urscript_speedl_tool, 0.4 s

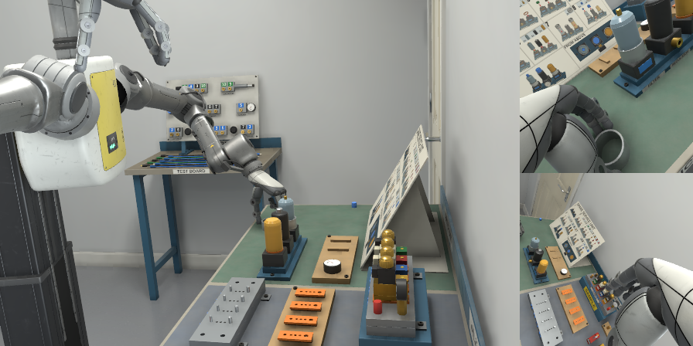R -216 13 857, 0 100 0, 93 0 36, 104, tips 9 -10 133, 25 112 135, 7 113 135, -11 113 131. L -14 511 1497, -7 99 -12, -87 0 48, 54, tips 13 -15 134, 26 -85 135, 7 -86 135, -11 -44 71. Base. Camera 535, -2 24 97, 100 8 0

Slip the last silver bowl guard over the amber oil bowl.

speedl(in_tool([0.000, 0.000, 0.000, 0.00, 0.00, 0.00]), a=5) # right
rq_move(0) # right
set_thumb([0.000, 0.000, 0.000]) # right
set_index([0.000, 0.000, 0.000]) # right
set_middle([0.000, 0.000, 0.000]) # right
set_ring([0.000, 0.000, 0.000]) # right
speedl(in_tool([0.000, 0.000, 0.000, 0.00, 0.00, 0.00]), a=5) # left
rq_move(151) # left
set_thumb([0.003, -0.011, 0.000]) # left
set_index([0.000, 0.017, 0.000]) # left
set_middle([0.000, 0.017, 0.000]) # left
set_ring([0.000, 0.000, 0.000]) # left
set_base([0.000, 0.000, 0.000])
